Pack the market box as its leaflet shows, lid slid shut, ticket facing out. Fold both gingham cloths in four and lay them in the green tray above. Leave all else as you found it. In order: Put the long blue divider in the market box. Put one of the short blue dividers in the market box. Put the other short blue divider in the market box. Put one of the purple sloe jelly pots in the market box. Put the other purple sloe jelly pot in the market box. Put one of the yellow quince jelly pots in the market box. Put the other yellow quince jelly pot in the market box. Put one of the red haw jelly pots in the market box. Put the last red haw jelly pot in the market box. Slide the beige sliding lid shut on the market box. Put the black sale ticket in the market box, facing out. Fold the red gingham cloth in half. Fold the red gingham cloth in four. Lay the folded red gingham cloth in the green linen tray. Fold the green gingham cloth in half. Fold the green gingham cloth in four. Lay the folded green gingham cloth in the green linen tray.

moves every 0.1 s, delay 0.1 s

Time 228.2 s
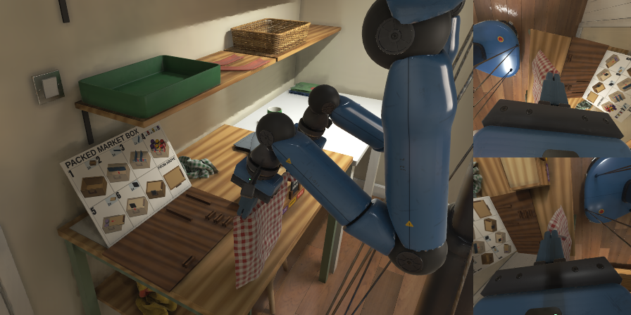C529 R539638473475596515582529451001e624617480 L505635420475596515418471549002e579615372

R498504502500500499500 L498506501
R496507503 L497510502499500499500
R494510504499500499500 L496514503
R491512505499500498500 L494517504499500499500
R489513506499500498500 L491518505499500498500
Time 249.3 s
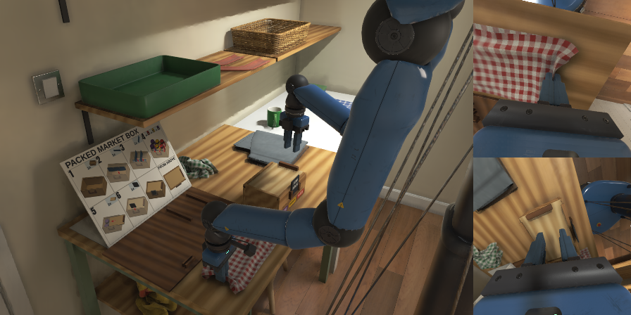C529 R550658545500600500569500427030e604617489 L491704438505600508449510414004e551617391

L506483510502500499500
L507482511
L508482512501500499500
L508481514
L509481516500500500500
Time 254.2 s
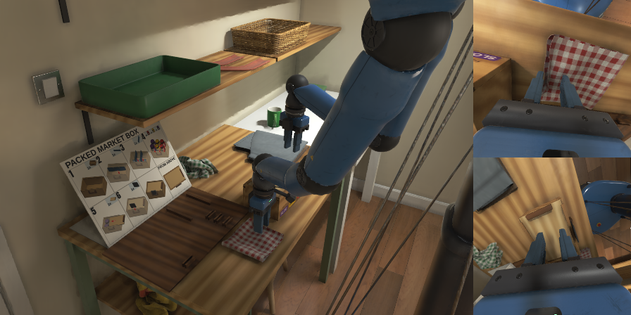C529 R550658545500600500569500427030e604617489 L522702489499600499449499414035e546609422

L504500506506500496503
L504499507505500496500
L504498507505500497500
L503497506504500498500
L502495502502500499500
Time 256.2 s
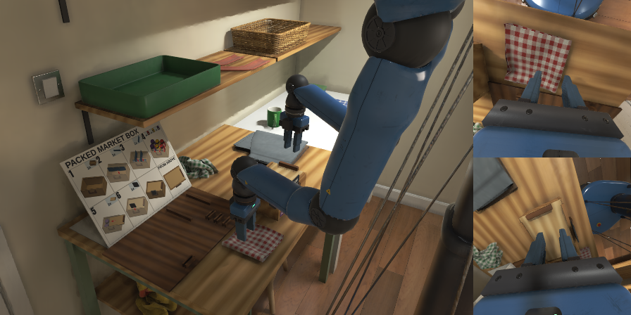C529 R550658545500600500569500427030e604617489 L508690467503600506449506414042e550616399

L499499498499500500500
hold
L500500501500500500495
hold
hold
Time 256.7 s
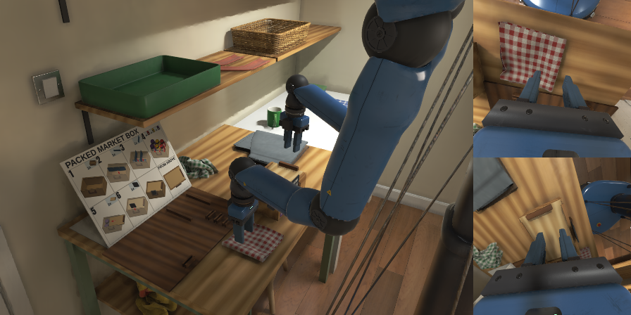C529 R550658545500600500569500427030e604617489 L507690465503600505449505414045e550616398

L500503500500500500504
L500507499
L500512499501500500500
L499515499
L499517498501500499500
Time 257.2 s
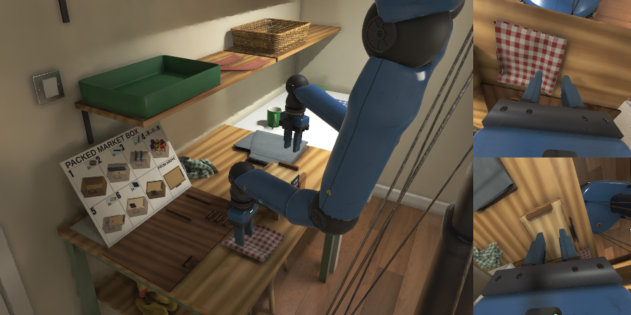C529 R550658545500600500569500427030e604617489 L507694465503600505449506414039e550616399

L499516499
L499513499501500500500
L499510499501500500500
L500508500
L500506500
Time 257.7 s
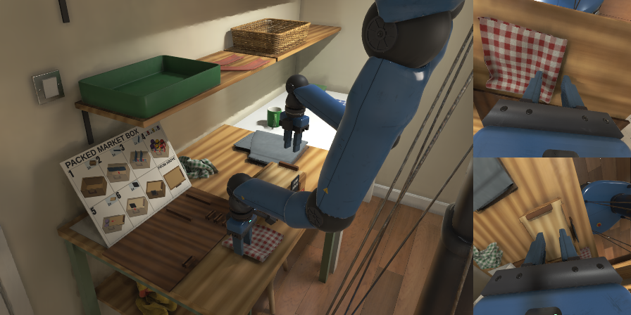C529 R550658545500600500569500427030e604617489 L506702465504600507449508414039e549616400

L500506500
L500506500
L501506500
L500505500
L500503500
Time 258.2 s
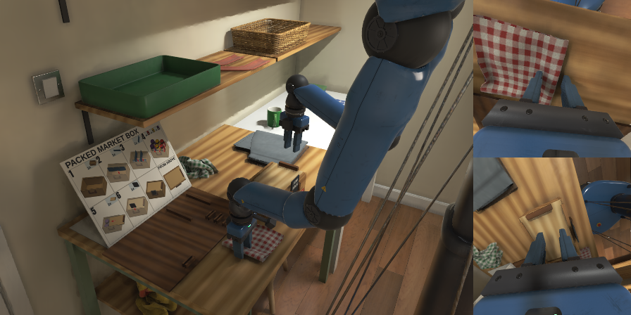C529 R550658545500600500569500427030e604617489 L506706465504600507449508414039e548615402

L500502500
L500501500
hold
hold
L500501500500500500494
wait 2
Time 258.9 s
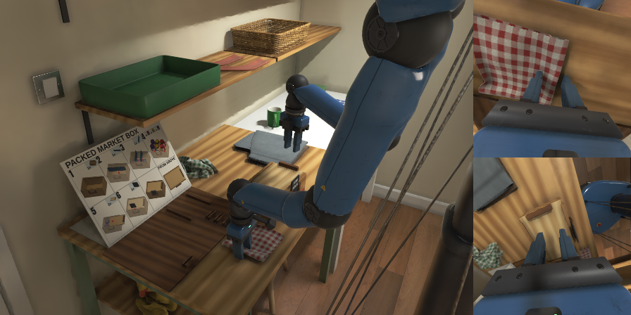C529 R550658545500600500569500427030e604617489 L506706465504600506449507414039e547615402

L500501500501500500505
hold
hold
L500501500500500500495
hold
L501500501500500499490
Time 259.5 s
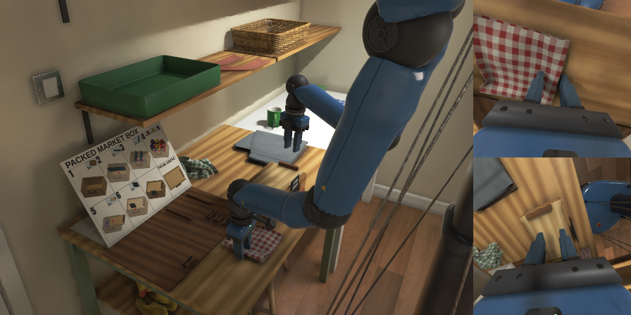C529 R550658545500600500569500427030e604617489 L506706465504600507449508414033e547615402

L501500502501500499500
L501500502501500500493
L501500501501500500500
L502500501501500500497
L501500502
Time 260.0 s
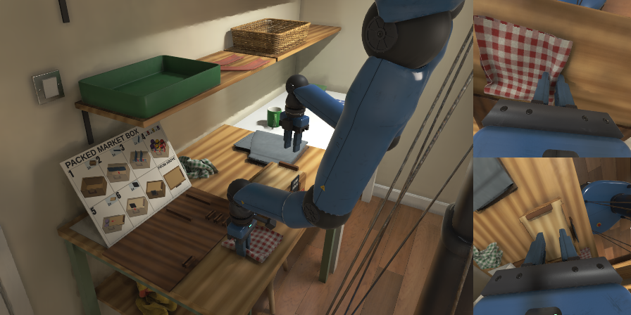C529 R550658545500600500569500427030e604617489 L506706465504600508449509414017e547615402

L501500502501500499495
L501500502
L501500502
L502500502
L502500502501500500494
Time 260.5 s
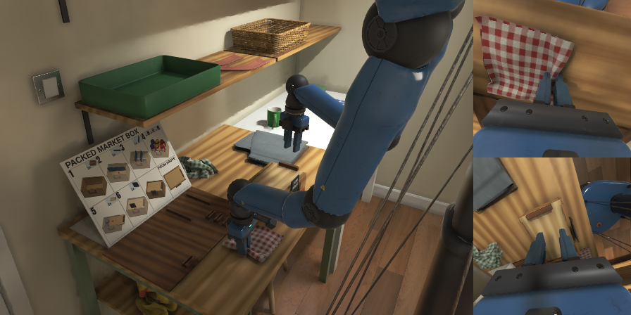C529 R550658545500600500569500427030e604617489 L507706466505599509450510414012e547615402

L501500502
L501500502501500499495
L501500502501500499495
L501500501501500500495
L501500502
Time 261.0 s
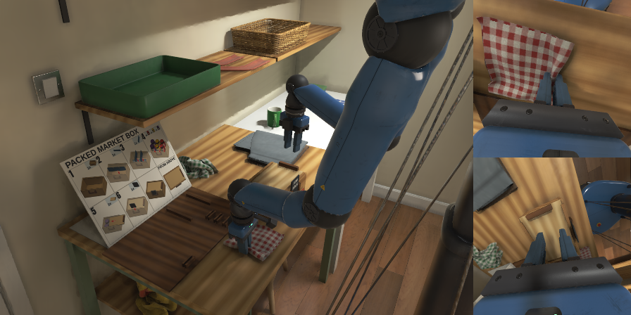C529 R550658545500600500569500427030e604617489 L508706468506599511450512414011e547615402

L501500501500500499500
hold
hold
hold
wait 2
L500498501
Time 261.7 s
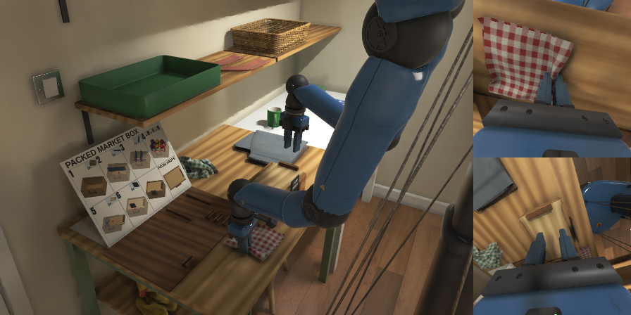C529 R550658545500600500569500427030e604617489 L508706468507599511450513415011e547615403

L501494502
L502490504
L503486505
L504483505
L504482505
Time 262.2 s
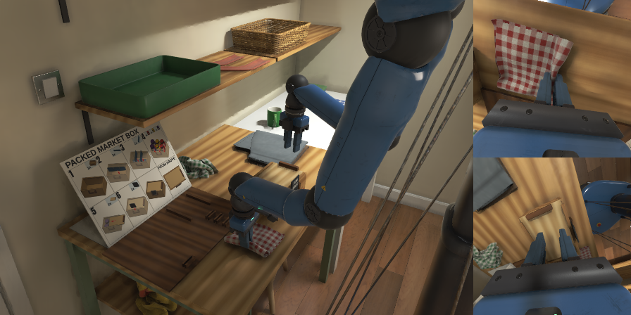C529 R550658545500600500569500427030e604617489 L509701470507599511450513415011e548615402

L504480506499500501500
L504478508
L505476509
L506475509
L505475509
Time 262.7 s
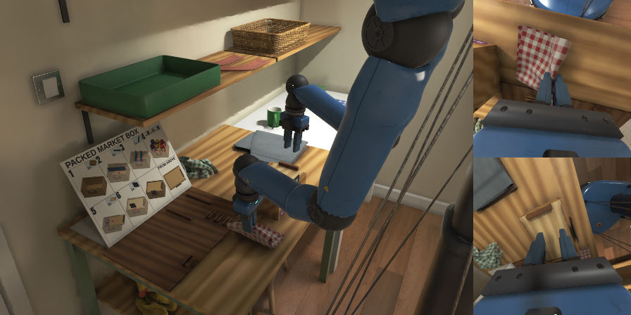C529 R550658545500600500569500427030e604617489 L511689474505599510450512414011e550616401

L505475509
L504475508501498499500
L502475506501496499500
L499476504502493499500
L496477503503490499500
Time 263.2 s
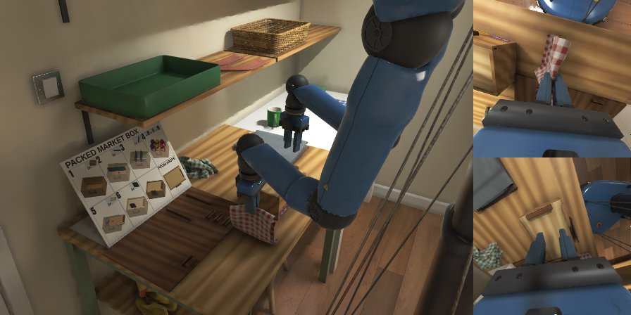C529 R550658545500600500569500427030e604617489 L513675478506599512453513413011e550616402

L494478502503489498500
L494478502503488498500
L495479502504488499500
L495481501503489499500
L496486501502492499500
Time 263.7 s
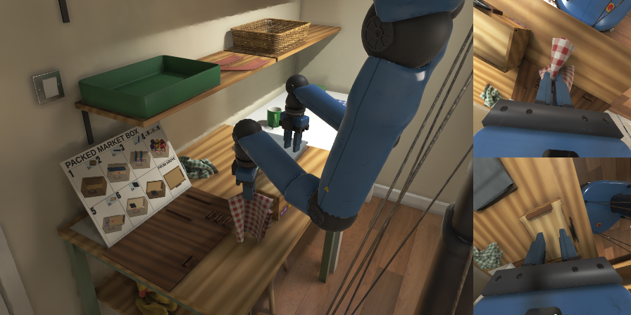C529 R550658545500600500569500427030e604617489 L510663479505598520474521406011e550616401

L497491501502495499500
L499495501
L500498500
hold
hold
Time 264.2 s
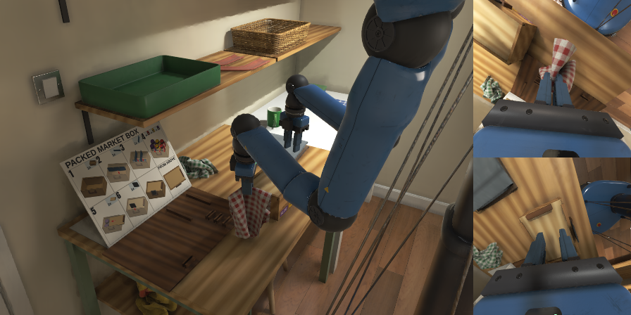C529 R550658545500600500569500427030e604617489 L509659480505597522481523405011e550616401

hold
hold
hold
hold
hold
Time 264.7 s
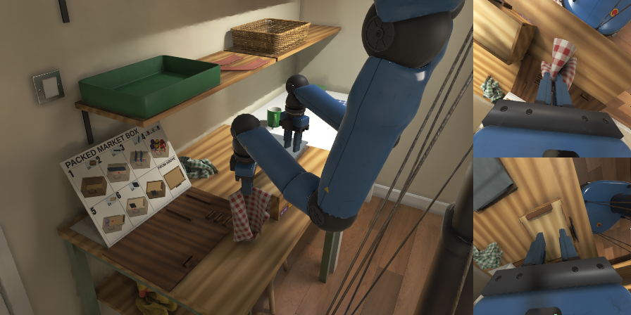C529 R550658545500600500569500427030e604617489 L509659480505597522480523405011e550616401

hold
hold
hold
hold
hold
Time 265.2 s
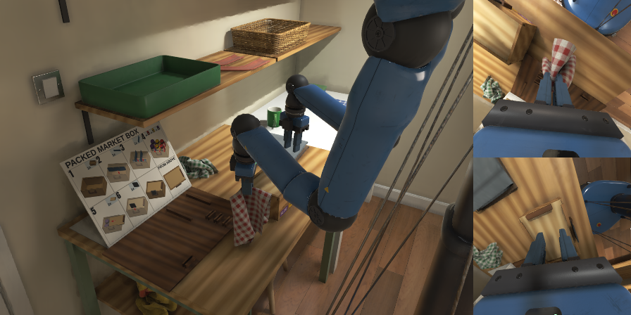C529 R550658545500600500569500427030e604617489 L509659480505597522480523405011e550616401

hold
hold
hold
hold
hold
